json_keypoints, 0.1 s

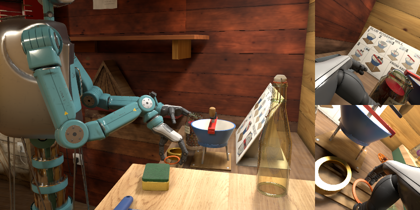R 479 -246 39, 0 0 -100, 81 -59 0, 58, tips 15 10 124, 21 82 125, 4 85 125. L 607 16 109, 27 -90 -36, -96 -28 0, 96, tips 15 12 123, 21 -106 124, 4 -106 125. Base. Camera 219 -1248 462, 20 96 -21, 98 -20 -1
{"right": {"points": [478.5, -246.3, 158.7, 447.5, -223.2, 38.6, 510.6, -269.2, 38.8], "thumb": [15.0, 10.3, 124.4], "index": [21.1, 81.9, 125.1], "middle": [4.2, 84.9, 125.5]}, "left": {"points": [574.9, 123.8, 152.0, 551.1, -0.2, 109.1, 662.4, 32.6, 109.6], "thumb": [15.1, 12.0, 123.1], "index": [21.2, -105.7, 124.2], "middle": [4.1, -106.2, 125.3]}, "base": [0.0, 0.0, 0.000]}

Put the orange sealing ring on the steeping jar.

{"right": {"points": [468.5, -237.5, 203.3, 444.9, -218.1, 81.1, 509.3, -259.3, 86.1], "thumb": [15.1, 10.9, 124.4], "index": [21.1, 81.2, 125.0], "middle": [4.2, 84.0, 125.5]}, "left": {"points": [575.0, 124.0, 151.9, 551.2, 0.0, 109.0, 662.5, 32.8, 109.5], "thumb": [15.1, 11.9, 123.1], "middle": [4.1, -106.1, 125.3]}, "base": [0.0, -0.1, 0.000]}
